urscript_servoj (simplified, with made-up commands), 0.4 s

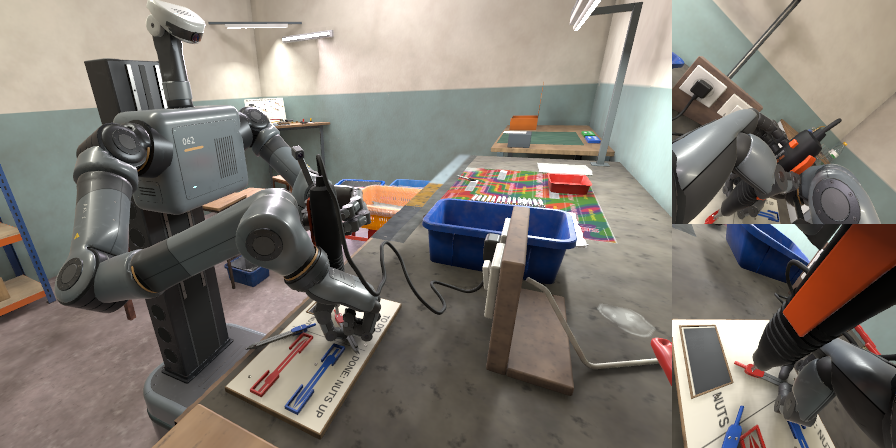R joints 29 42 -11 97 55 -79 -9, 638 -278 12, -1 -1 -100, 84 54 -2, 0, tips 17 34 108, 24 53 110, 6 45 63, -13 39 58. L joints 46 11 -55 90 -21 -27 147, 589 -242 189, 14 -99 -7, -99 -14 -8, 37, tips 18 -18 124, 26 -72 124, 6 -71 124, -13 -38 59. Torso joints 501. Base. Camera 816 -664 370, -42 83 -37, 90 43 -5
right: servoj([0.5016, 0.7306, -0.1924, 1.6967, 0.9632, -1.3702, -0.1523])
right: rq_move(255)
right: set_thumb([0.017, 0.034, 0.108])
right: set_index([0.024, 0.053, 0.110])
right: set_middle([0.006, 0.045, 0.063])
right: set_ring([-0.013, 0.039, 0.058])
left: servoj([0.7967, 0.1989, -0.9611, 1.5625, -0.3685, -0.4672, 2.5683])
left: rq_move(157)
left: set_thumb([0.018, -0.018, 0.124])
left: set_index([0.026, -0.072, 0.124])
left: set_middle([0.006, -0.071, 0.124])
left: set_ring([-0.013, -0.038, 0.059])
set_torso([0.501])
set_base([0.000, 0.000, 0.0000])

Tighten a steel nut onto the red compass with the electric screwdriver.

right: servoj([0.5002, 0.7310, -0.1917, 1.6995, 0.9627, -1.3706, -0.1513])
right: rq_move(254)
right: set_thumb([0.020, 0.043, 0.104])
right: set_index([0.023, 0.046, 0.105])
right: set_ring([-0.013, 0.040, 0.058])
left: servoj([0.7969, 0.1996, -0.9607, 1.5650, -0.3691, -0.4681, 2.5684])
left: rq_move(195)
left: set_thumb([0.022, -0.054, 0.112])
left: set_index([0.025, -0.054, 0.119])
left: set_middle([0.006, -0.054, 0.117])
set_base([0.000, 0.000, -0.0002])
